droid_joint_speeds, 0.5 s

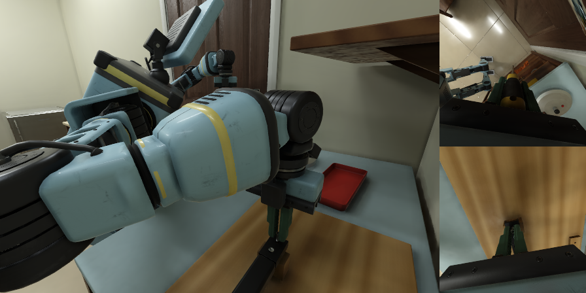R joints 135 93 -90 115 -86 100 -20, 385 -497 86, 0 -1 -100, 68 -73 0, 8. L joints 157 54 -94 113 118 -103 138, 428 253 229, -2 -1 -100, 97 -24 -1, 33. Torso joints 304. Base. Camera 248 -761 349, 13 93 -33, 99 -15 -3

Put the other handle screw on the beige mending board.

[-0.05, 0.01, -0.03, 0.01, -0.03, -0.07, -0.01, 1.00, 0.00, 0.00, 0.00, 0.00, 0.00, 0.00, 0.00, 1.00, 0.000, 0.000, 0.000, 0.000]
